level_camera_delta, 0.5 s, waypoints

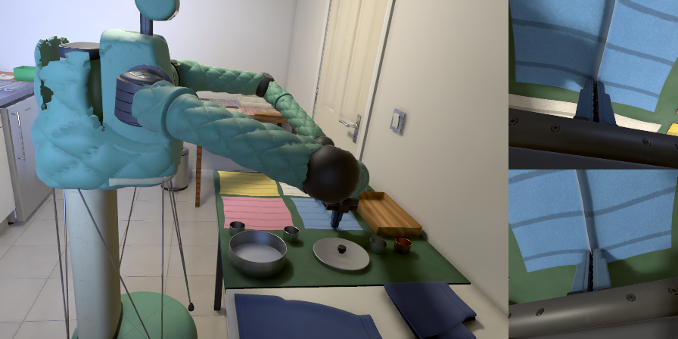R 348 624 1145, -2 99 14, 99 0 14, 3. L 321 625 1362, 2 99 -14, -99 0 -14, 3. Base. Camera 646, 3 36 93, 100 -9 0

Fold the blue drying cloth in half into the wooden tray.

R500427501500501500497 L500427500500500500497
